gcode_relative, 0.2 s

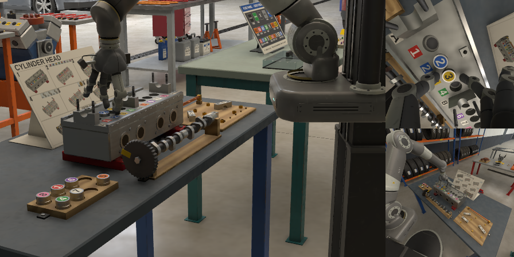R 638 -128 161, 3 -4 -100, 57 -82 5, 45, tips 0 -35 176, 30 119 162, 0 33 178, -30 122 159. Base. Camera 327 1646 614, 3 -96 -29, -100 -3 -1

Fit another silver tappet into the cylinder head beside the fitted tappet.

G91 G1 X0.1 Y0.0 Z0.5
M100 (ring) 0.0 1.0 -0.8
